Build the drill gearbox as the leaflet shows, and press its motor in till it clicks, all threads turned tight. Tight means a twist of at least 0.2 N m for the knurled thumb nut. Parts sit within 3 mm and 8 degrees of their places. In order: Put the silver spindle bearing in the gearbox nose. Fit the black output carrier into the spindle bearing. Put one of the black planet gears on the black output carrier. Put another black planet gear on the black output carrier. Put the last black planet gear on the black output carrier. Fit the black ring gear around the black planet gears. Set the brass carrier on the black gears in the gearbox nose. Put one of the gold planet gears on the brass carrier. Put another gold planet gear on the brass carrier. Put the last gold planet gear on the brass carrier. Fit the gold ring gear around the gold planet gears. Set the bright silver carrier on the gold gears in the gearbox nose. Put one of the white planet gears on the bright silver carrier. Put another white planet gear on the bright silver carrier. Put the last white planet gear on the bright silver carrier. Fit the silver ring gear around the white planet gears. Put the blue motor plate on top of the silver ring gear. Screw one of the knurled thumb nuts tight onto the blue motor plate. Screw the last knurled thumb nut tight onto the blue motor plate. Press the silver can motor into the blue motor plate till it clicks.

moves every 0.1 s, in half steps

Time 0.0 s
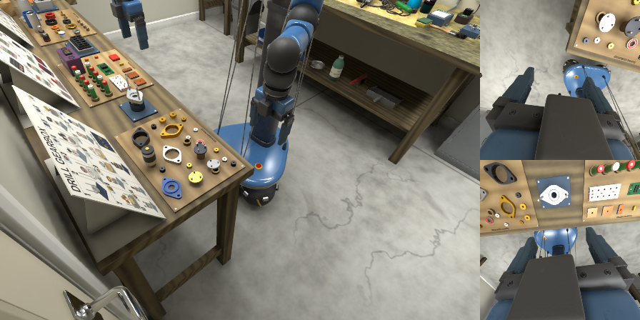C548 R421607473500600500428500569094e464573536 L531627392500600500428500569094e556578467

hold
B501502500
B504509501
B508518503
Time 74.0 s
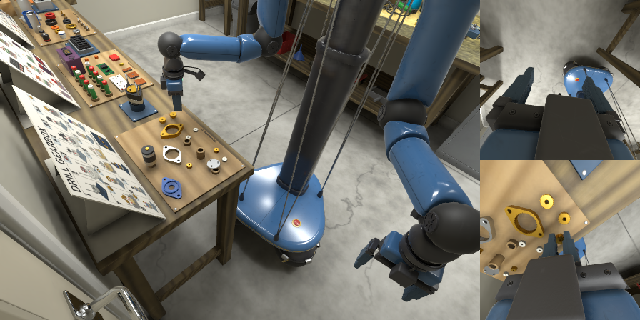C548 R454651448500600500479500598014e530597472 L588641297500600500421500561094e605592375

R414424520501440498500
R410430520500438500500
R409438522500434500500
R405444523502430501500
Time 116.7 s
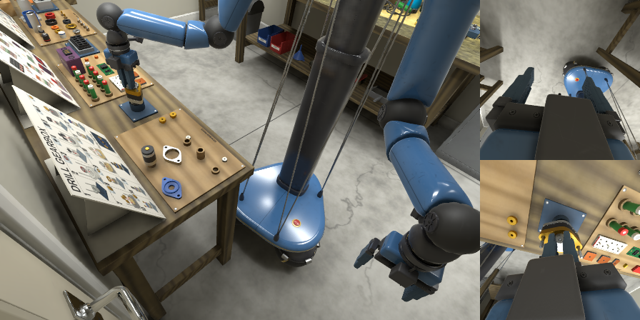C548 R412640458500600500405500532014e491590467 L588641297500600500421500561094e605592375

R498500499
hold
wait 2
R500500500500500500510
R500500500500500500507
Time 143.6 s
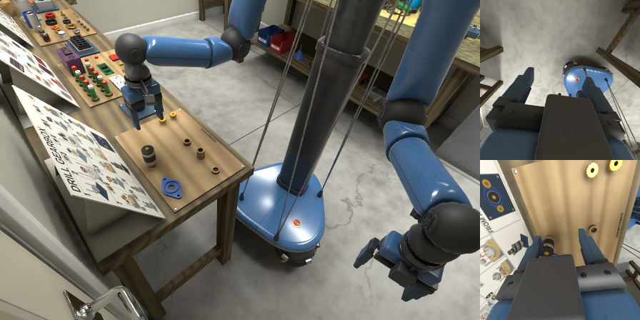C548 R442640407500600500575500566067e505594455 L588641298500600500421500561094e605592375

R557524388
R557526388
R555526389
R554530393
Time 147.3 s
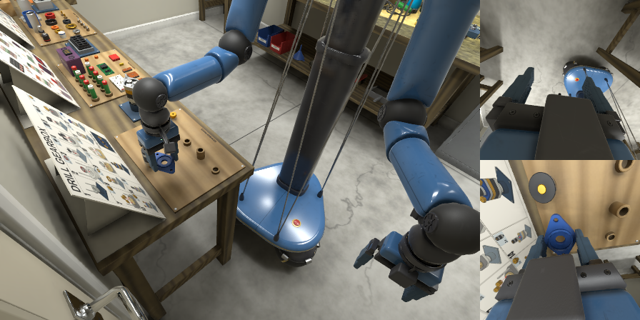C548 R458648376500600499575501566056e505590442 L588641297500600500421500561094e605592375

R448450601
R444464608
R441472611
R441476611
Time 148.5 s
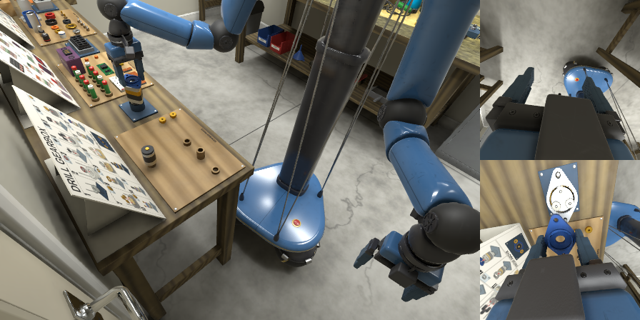C548 R418629452500600499575500566056e495592464 L588641297500600500421500561094e605592375

R455502585
R471520552
R486522525
R496510507
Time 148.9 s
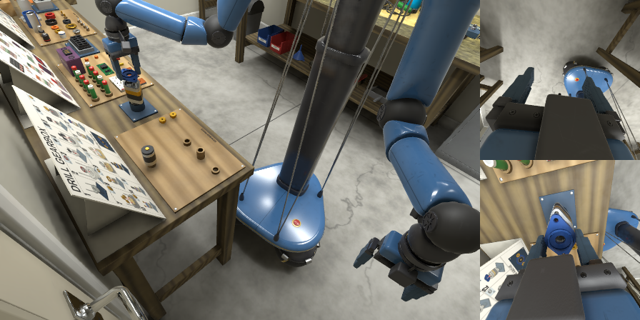C548 R413632462500600500575500566056e491590468 L588641298500600500421500561094e605592375

hold
hold
R501500502
R501504502
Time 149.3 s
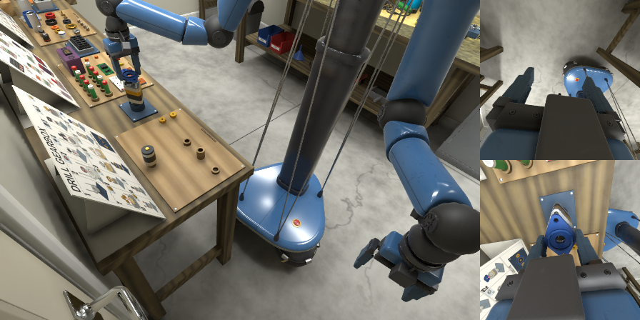C548 R413632462500600500575500566056e491590468 L588641297500600500421500561094e605592375

R501510502
R500514500
R500516500
R502522501
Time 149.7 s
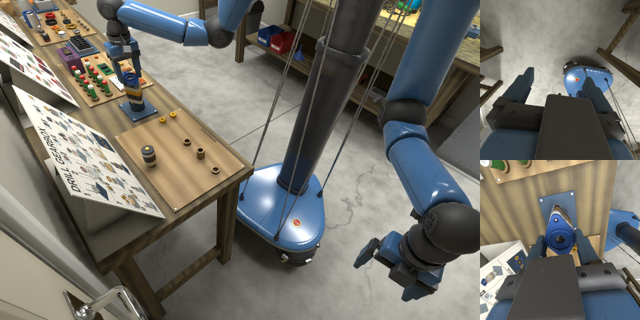C548 R413636462500600500575500566056e492591468 L588641297500600500421500561094e605592375

R502526501
R500516500
hold
R500502500
hold
R500502500500500500510
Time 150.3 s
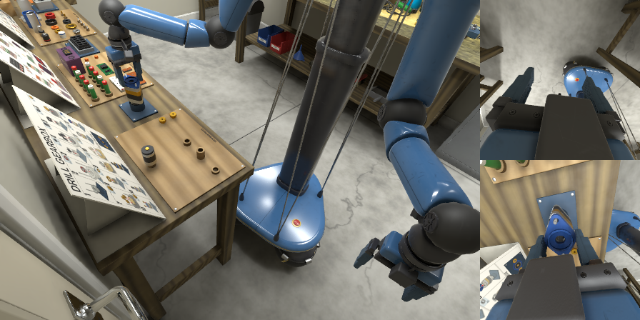C548 R413638462500600500575500566056e492591468 L588641297500600500421500561094e605592375

hold
hold
hold
hold
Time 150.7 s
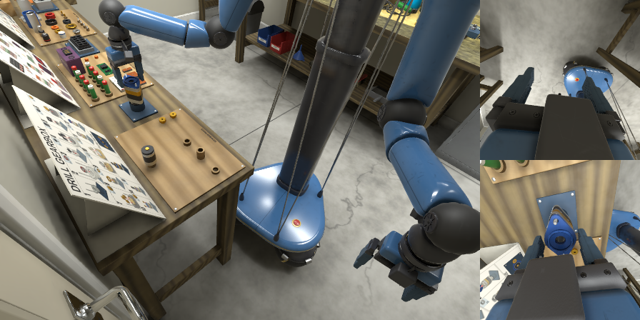C548 R413639462500600500575500566066e492591468 L588641297500600500421500561094e605592375

hold
R500494500
R500476500
R502458499500496500500
R512454493500476500500
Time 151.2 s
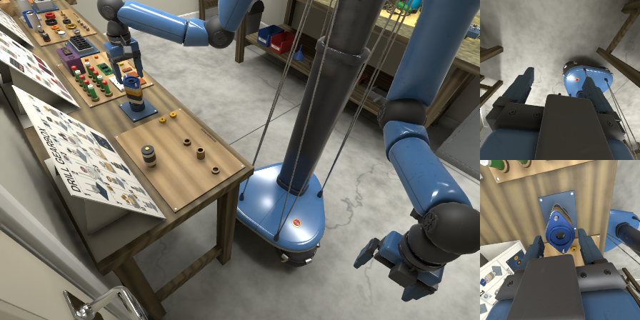C548 R413635462500600500574500567066e492591468 L588641297500600500421500561094e605592375

R524462484500452500500
R535482475500428500500
R542502471500414500500
R545514470500408500500
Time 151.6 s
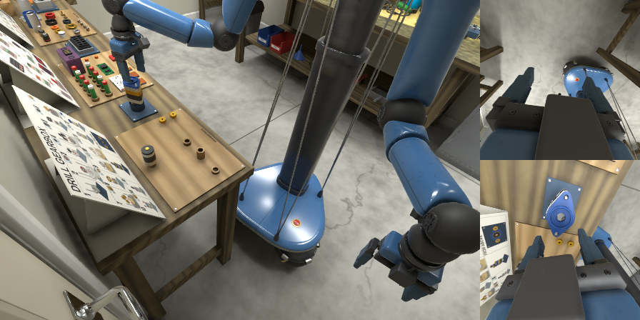C548 R421630457500600500532500595066e497593467 L588641297500600500421500561094e605592375

R545516470500406500500
R543518469500408500500
R543524469500408500500
R545536470500408500500
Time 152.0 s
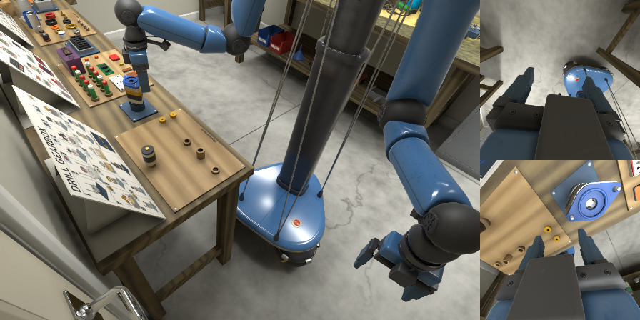C548 R430634450500600500461500592066e506595466 L588641297500600500421500561094e605592375

R545550470500408500500
R542564471500410500500
R539572474500420500500
R526564483500448500500
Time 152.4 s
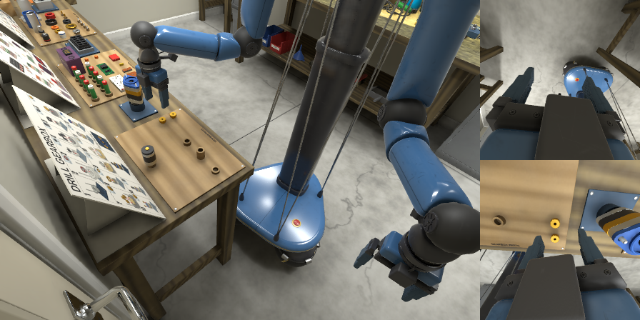C548 R440648443500600500412500548066e516597467 L588641297500600500421500561094e605592375

R511550493500476500500
R502528499
hold
hold
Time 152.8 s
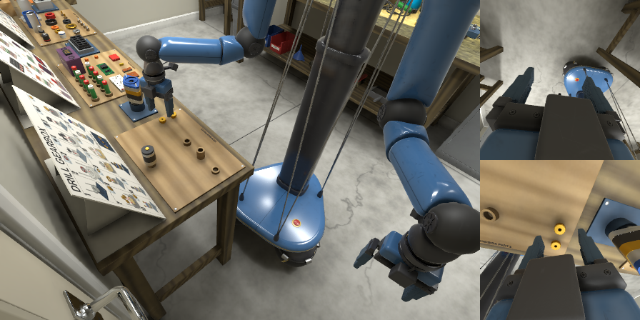C548 R441655442500600500407500538066e517597468 L588641297500600500421500561094e605592375

hold
hold
hold
R500514500500500500470
R498528499
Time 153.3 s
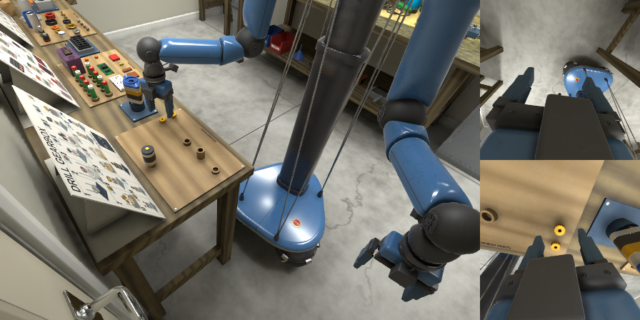C548 R441657442500600500408500538066e517597468 L588641297500600500421500561094e605592375

R500532500
R500530500
R500526500
R500522500
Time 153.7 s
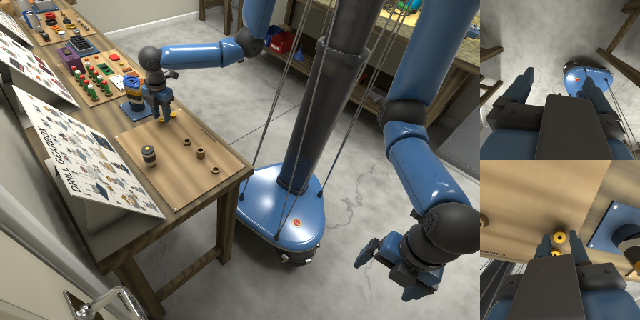C548 R441663442500600500408500538036e517597468 L588641297500600500421500561094e605592375

R500512500
R500504500
R500500500
hold
R500498500500500500475
hold
R500500500
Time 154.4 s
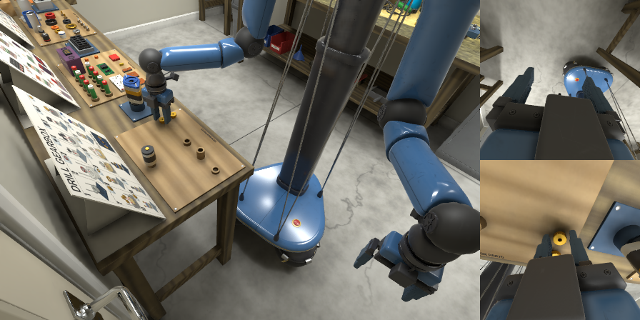C548 R441664442500600500408500538036e517597467 L588641297500600500421500561094e605592375

hold
hold
hold
R500494500
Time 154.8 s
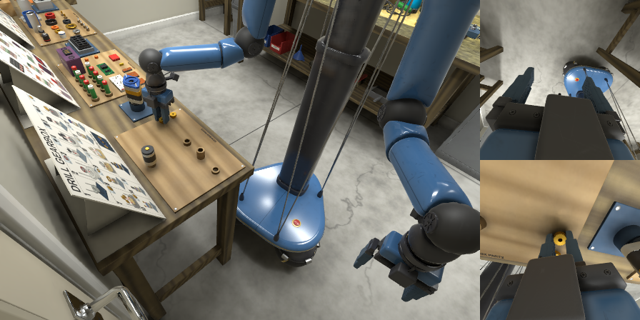C548 R441664442500600500408500538023e517597467 L588641297500600500421500561094e605592375

R499474502500498500500
R494448505500492500500
R483418514500474500500
R470396524500454500500
